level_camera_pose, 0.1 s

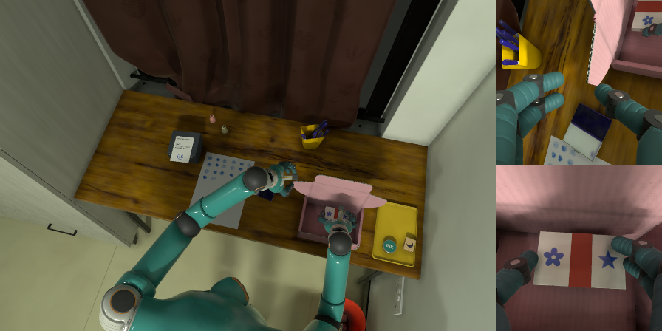R 271 1345 426, 15 76 63, 99 -8 -14, 78, tips 0 -50 146, 12 39 147, -12 52 146. L 96 1192 512, 50 80 34, -1 40 -92, 29, tips 0 24 146, 12 -23 146, -12 -23 146. Base. Camera 2242, -4 90 43, 100 4 0
R568836356515576563599492486078t500500500i500500500m500500500 L524798378550580534499540408029t500500500i500500500m500500500 B500500500

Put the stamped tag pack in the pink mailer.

R567844356515576563599493485064t500508500m500486500 L524798378550580534499540408030t500501500
